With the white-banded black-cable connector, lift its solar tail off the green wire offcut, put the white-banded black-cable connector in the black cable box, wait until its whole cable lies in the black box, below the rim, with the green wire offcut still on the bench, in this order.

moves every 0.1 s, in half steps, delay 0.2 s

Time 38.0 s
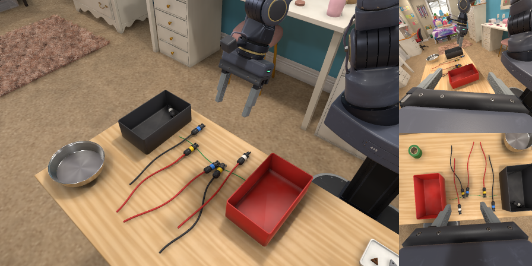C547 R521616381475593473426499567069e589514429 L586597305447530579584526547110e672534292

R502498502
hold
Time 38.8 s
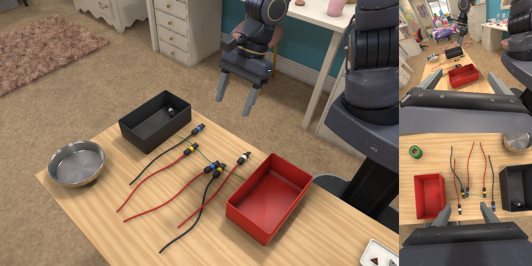C547 R521616381475593472426500567069e590514430 L586597305447530579584526547110e672534292

hold
hold
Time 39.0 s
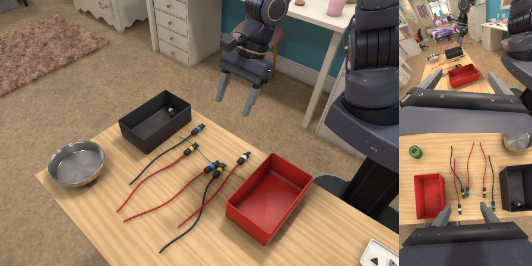C547 R521616381475593472426500567069e590514430 L586597305447530579584526547110e672534292

hold
hold
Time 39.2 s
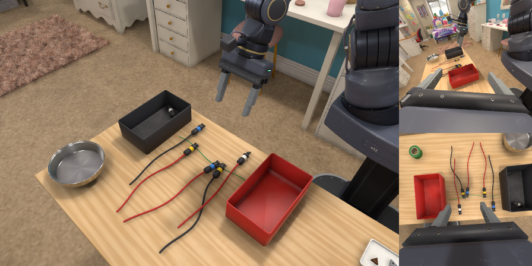C547 R521616381475593472426500567069e590514430 L586597305447530579584526547110e672534292

hold
hold
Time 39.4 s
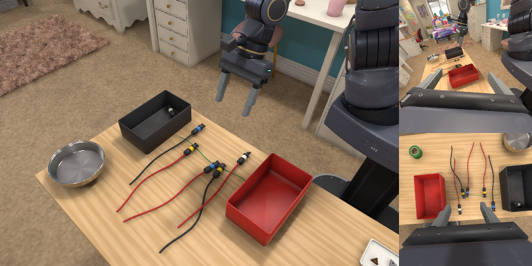C547 R521616381475593472426500567069e590514430 L586597305447530579584526547110e672534292

hold
hold
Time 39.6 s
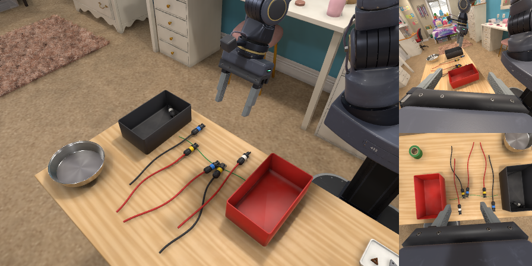C547 R521616381475593472426500567069e590514430 L586597305447530579584526547110e672534292

done
